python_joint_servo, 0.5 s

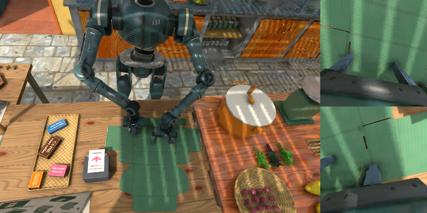R joints 60 13 -91 74 56 -71 66, 483 -17 23, 15 3 -99, 2 -100 -3, 0. L joints 59 27 -84 72 60 -68 49, 529 159 16, 13 0 -99, 1 -100 0, 110. Torso joints 486. Base. Camera 991 22 1023, -57 10 -81, 0 99 12
right.servo_j([1.054, 0.222, -1.582, 1.300, 0.982, -1.238, 1.154])
right.gripper.move(0.000)
left.servo_j([1.025, 0.477, -1.469, 1.252, 1.050, -1.194, 0.858])
left.gripper.move(0.110)
torso.move(0.486)
base.move(0.000, 0.000, 0.000)

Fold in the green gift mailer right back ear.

right.servo_j([1.105, 0.337, -1.550, 1.275, 0.941, -1.179, 1.042])
left.servo_j([1.011, 0.466, -1.474, 1.224, 1.044, -1.173, 0.858])
